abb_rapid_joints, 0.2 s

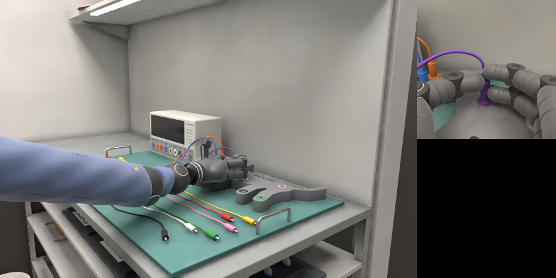R joints 44 7 -86 68 19 2 142, 863 371 966, 58 82 -3, 82 -58 -3, 1, tips 0 -14 159, 15 6 161, -15 12 161. Torso joints 933. Base. Camera 853 -629 1230, -7 98 -19, 100 7 0
MoveAbsJ [44.2,7.3,-85.9,67.8,19.1,2.3,141.6], vmax, fine, tool0;
g_MoveTo 0.9;
Set_thumb [0.0,-14.4,158.8];
Set_index [15.2,5.7,160.5];
Set_middle [-15.2,12.4,160.7];
Set_torso [933.3];
Set_base [0.0,0.0,0.0];

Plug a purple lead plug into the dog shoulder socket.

MoveAbsJ [43.8,6.9,-86.0,66.6,19.0,2.9,141.5], vmax, fine, tool0;
g_MoveTo 0.0;
Set_thumb [0.0,5.1,146.3];
Set_index [15.2,-10.8,150.0];
Set_middle [-15.2,-4.6,151.2];
